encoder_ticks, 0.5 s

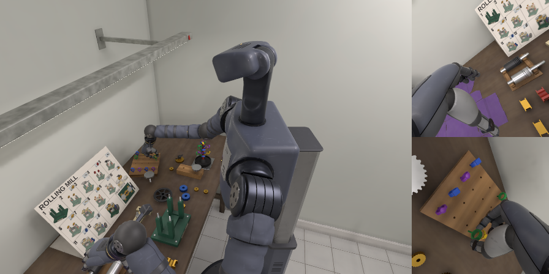R joints 20 42 -12 69 26 -73 -7, 494 -543 73, -42 -31 -86, 91 -10 -41, 9, tips 15 29 124, 16 62 126, 7 44 69, -10 40 61, -21 40 55. L joints 15 42 -10 131 43 -91 19, 455 240 289, 0 0 -100, -95 30 0, 96, tips 15 12 123, 21 -106 124, 4 -106 125, -13 -107 122, -28 -104 102. Torso joints 844. Base. Camera 190 622 981, -1 -84 -55, -100 0 1
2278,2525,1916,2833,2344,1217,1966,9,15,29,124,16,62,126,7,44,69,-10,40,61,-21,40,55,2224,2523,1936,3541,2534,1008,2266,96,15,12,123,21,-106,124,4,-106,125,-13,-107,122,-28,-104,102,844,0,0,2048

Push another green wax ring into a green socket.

2203,2624,1945,2959,2461,1053,1877,0,16,36,123,16,55,124,7,44,66,-10,41,60,-21,41,54,2224,2523,1937,3540,2534,1008,2266,96,15,12,123,21,-106,124,4,-106,125,-13,-107,122,-28,-104,102,844,0,0,2048
